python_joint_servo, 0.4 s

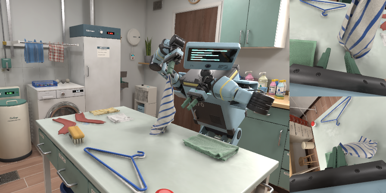R joints 152 7 -77 74 -91 85 -97, 570 63 1215, 56 30 -77, -8 -91 -41, 1. L joints 124 42 -73 139 54 -96 80, 480 121 1019, 76 -14 -64, -20 -98 -2, 40. Torso joints 339. Base. Camera 1402 835 1300, -64 -74 -20, -76 65 3
right.servo_j([2.657, 0.120, -1.343, 1.288, -1.596, 1.475, -1.687])
right.gripper.move(0.001)
left.servo_j([2.163, 0.727, -1.282, 2.434, 0.945, -1.668, 1.395])
left.gripper.move(0.040)
torso.move(0.339)
base.move(0.000, 0.000, 0.000)

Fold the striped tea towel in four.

right.servo_j([2.652, 0.121, -1.341, 1.292, -1.597, 1.467, -1.676])
right.gripper.move(0.003)
left.servo_j([2.159, 0.733, -1.280, 2.433, 0.947, -1.661, 1.389])
